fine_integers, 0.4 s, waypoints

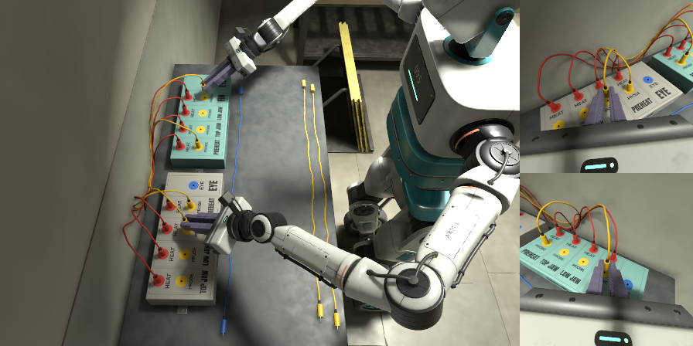R 677 -240 104, 76 32 -57, 39 -92 0, 12. L 672 244 105, 77 -30 -57, -37 -93 0, 12. Base. Camera 490 661 971, 1 -55 -83, -100 -3 1
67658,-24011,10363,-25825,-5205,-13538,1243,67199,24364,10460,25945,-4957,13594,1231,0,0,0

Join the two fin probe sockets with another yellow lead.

67746,-23873,9812,-25772,-5178,-13597,0,67157,24579,9909,25955,-4945,13610,0,-11,0,0
